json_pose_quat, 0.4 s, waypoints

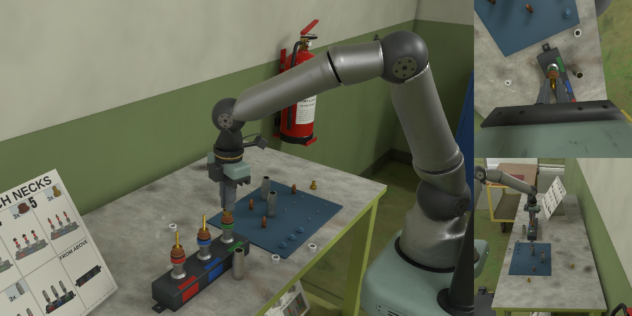R 439 308 974, 0 0 -100, -96 28 0, 11. Base. Camera -137 1035 1525, 55 -72 -42, -79 -61 2
{"arm": {"position": [0.439, 0.308, 0.974], "rotation": [0.001, 0.598, -0.801, -0.001], "gripper": 0.011}, "base": [0.000, 0.000, 0.000]}

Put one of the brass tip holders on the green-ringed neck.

{"arm": {"position": [0.439, 0.308, 0.973], "rotation": [0.000, 0.587, -0.809, -0.001], "gripper": 0.024}}
